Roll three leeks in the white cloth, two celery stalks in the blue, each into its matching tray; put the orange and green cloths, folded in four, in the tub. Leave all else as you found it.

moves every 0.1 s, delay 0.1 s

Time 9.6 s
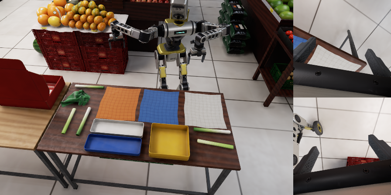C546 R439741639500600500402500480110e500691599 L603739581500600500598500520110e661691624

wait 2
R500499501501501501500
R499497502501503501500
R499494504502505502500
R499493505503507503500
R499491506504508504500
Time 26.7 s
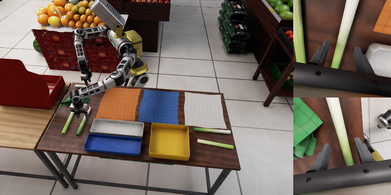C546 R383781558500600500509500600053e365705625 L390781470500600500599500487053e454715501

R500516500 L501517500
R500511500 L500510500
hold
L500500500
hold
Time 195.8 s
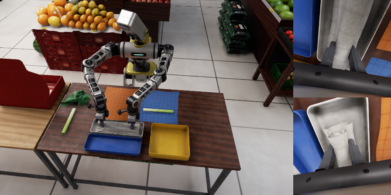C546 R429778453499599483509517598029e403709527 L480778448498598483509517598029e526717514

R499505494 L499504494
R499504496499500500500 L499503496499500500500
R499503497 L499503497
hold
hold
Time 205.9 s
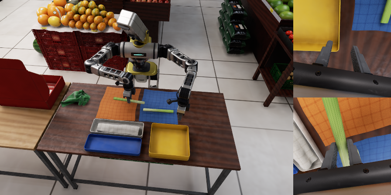C546 R477760493500600500525500597023e412706524 L559754452500600501529499596042e578704520

R521503500500507499500 L499500494499502500497
R511502500
hold
hold
hold
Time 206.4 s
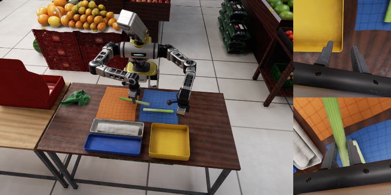C546 R483761493500600500531500595023e417706523 L558754450500600500531500595039e577705520

hold
hold
B498500505
B494500519
R501499501 L501499501 B487500537
L503499501 B482499551
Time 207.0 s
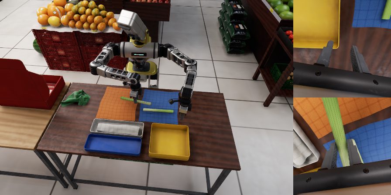C546 R487761494501600500527500596023e419707522 L564754454500600500527500596039e579705523

B480499556
R500500500 B482499553
B486499541
B492500523
L498501499
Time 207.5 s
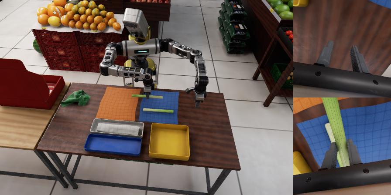C546 R508761506500600500509500600023e436706519 L591754481500600500509500600039e593705553

R499500499 L498501498
hold
hold
hold
hold
hold
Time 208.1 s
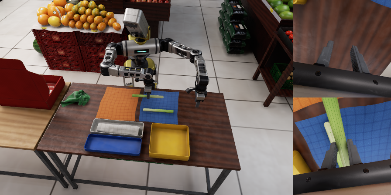C546 R507761505500600500509500600023e436706519 L590754480500600500509500600039e593705552

R508504499
R516509498
R522515497
R525518497
R526521497
